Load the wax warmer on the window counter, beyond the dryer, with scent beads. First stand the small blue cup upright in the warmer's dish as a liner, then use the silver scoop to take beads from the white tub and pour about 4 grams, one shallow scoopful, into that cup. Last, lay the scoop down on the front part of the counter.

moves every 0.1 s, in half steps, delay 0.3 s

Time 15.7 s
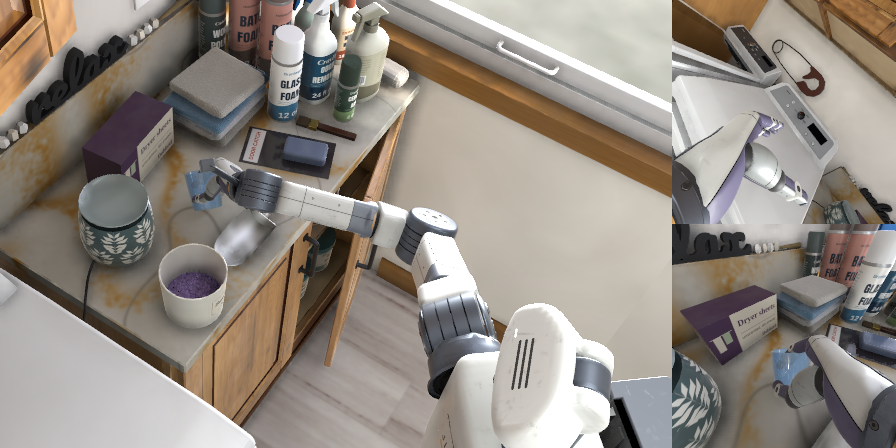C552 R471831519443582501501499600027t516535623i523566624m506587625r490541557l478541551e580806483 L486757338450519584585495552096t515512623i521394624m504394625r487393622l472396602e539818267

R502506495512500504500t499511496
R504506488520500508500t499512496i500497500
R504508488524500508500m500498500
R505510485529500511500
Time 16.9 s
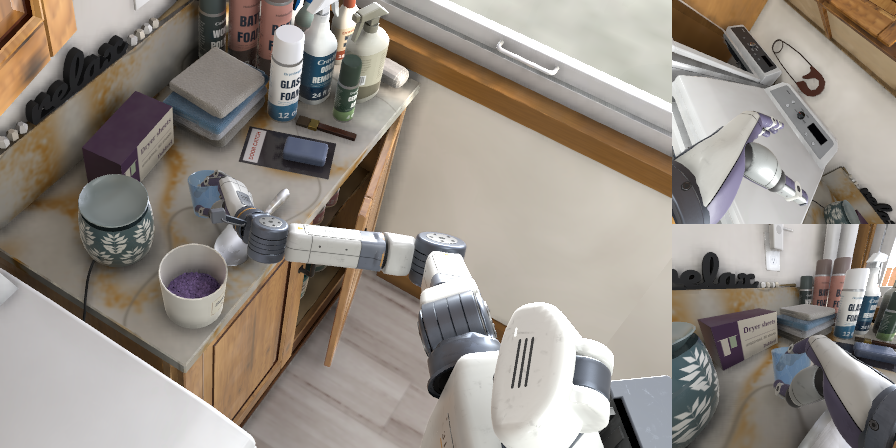C552 R472833514434570528503466594024t515536623i523564624m506585625r490543556l478542551e586815476 L486757338450519584585495552096t515512623i521394624m504394625r487393622l472396602e539818267

hold
hold
R499500498t500504499i500499500
R501500496t500499500i500501500m500501500
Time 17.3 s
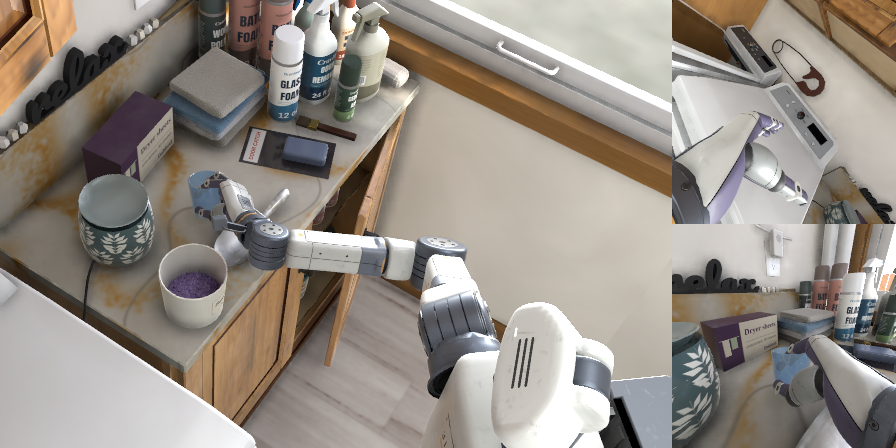C552 R473833514433568530504463593024t515536623i523565625m507585625r490543556l478542551e587816475 L486757338450519584585495552096t515512623i521394624m504394625r487393622l472396602e539818267

R503498490t500498500i500503500m500503500
R506496487t500496500i500505500m500505500
R509492484t500481500i500515500m500512500r500499502l500499502
R511488483t500467500i500526500m500519500r500499504l500499503
R509480482t500466501i500528501m500515500r500497505l501497504
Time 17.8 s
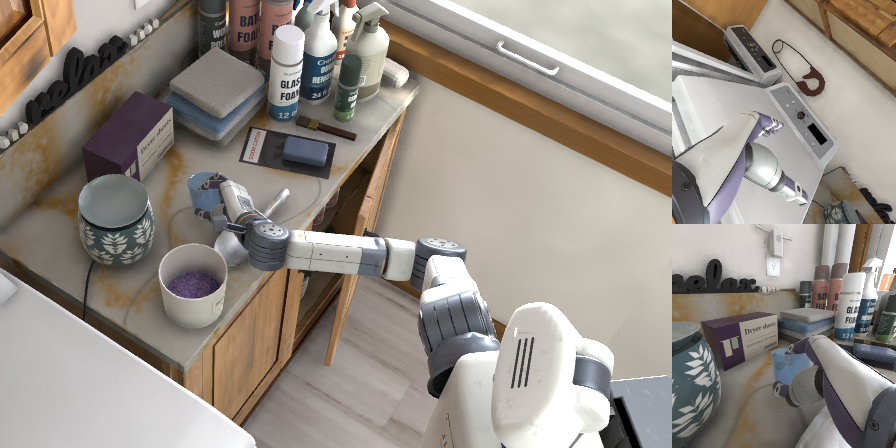C552 R473833513433568529504463593029t515533624i524566625m507587625r490543556l478542551e587817475 L486757338450519584585495552096t515512623i521394624m504394625r487393622l472396602e539818267

R507472485497500499500t500476500r500499506l501499505e503490508
R507462491495500498500t500487499i500509500r500500504e501484515
R508454497490500497500i500504499r500500504l500500503e500478517
R512452504483500495500e500476517
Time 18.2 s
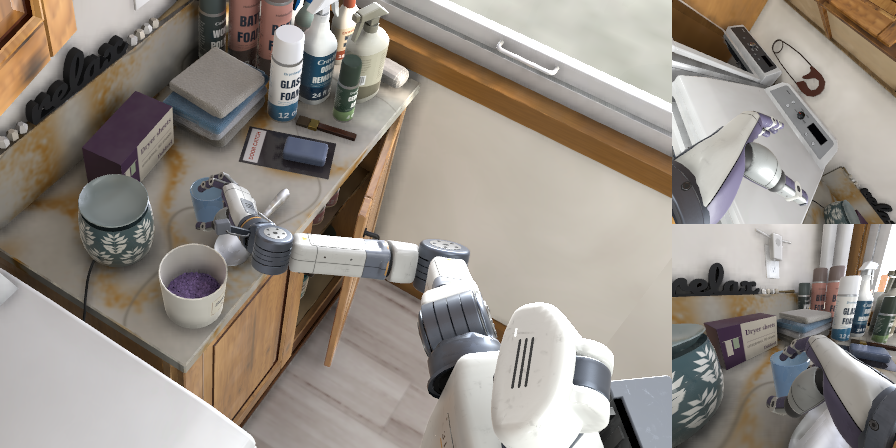C552 R475830510433568529504463593085t515501625i524595626m507605625r490541560l478539554e589817475 L486757338450519584585495552096t515512623i521394624m504394625r487393622l472396602e539818267

R517452513478500493500t500499500r500500502l500500502e502472518
R528460524473500490500i500501500m500498500r500500501
R535466532470500487500m500496500r500500501
R538476535468498488500
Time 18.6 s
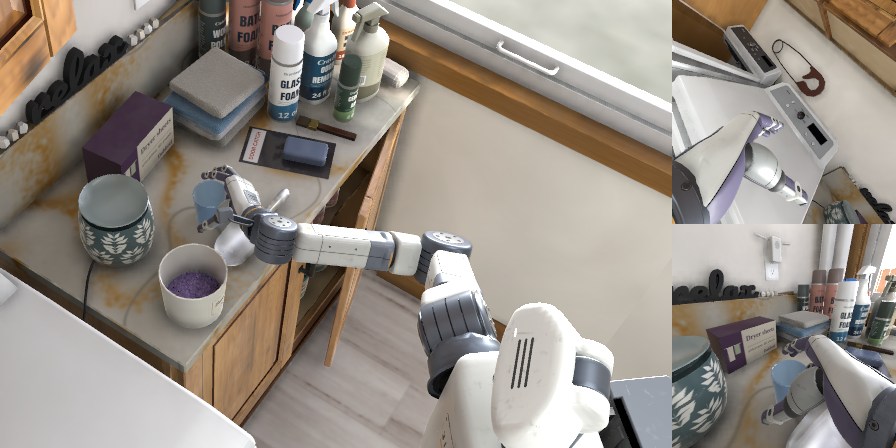C552 R476822509434571524503471596096t515493624i524601625m507606625r490540565l478539558e589812478 L485757338450519584585495552096t515512623i521394624m504394625r487393622l472396602e539818267

R537486533471498489500
R533496527476500492500
R524500519483500495500
R512502511490500497500
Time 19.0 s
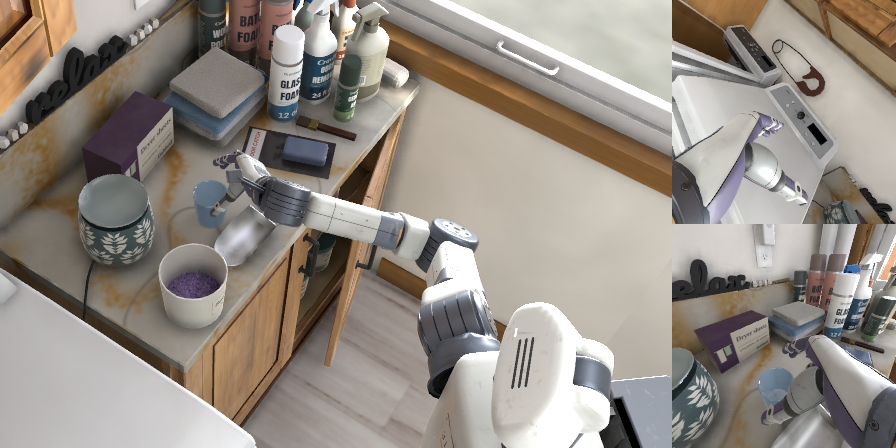C552 R483816514440579509501489599095t515492624i524602625m507602625r490540566l478540559e591809480 L486757338450519584585495552096t515512623i521394624m504394625r487393622l472396602e539818267

R506502504
hold
R500500500
hold
